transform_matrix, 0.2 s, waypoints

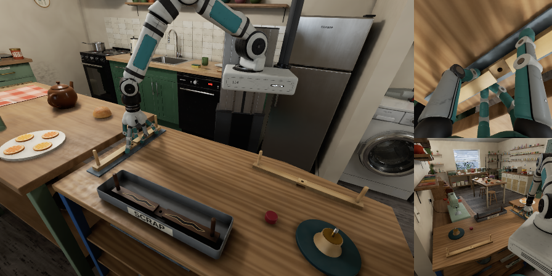R 328 -475 25, 0 0 -100, -31 -95 1, 24, tips 0 -22 146, 97 -32 142, 9 17 145, -8 17 145, -94 -31 143. Camera 1040 -64 510, -85 -10 -52, -15 99 4
matrix: 0.951 -0.311 -0.003 0.328 -0.311 -0.951 -0.005 -0.475 -0.002 0.005 -1.000 0.025; gripper: 0.024; thumb: 0.000 -0.022 0.146; index: 0.097 -0.032 0.142; middle: 0.009 0.017 0.145; ring: -0.008 0.017 0.145; little: -0.094 -0.031 0.143

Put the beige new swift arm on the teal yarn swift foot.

matrix: 0.951 -0.311 -0.003 0.329 -0.311 -0.951 -0.005 -0.475 -0.002 0.006 -1.000 0.044; gripper: 0.010; thumb: 0.000 0.008 0.126; index: 0.100 -0.032 0.140; middle: 0.004 -0.007 0.132; ring: -0.003 -0.008 0.131; little: -0.089 -0.029 0.145
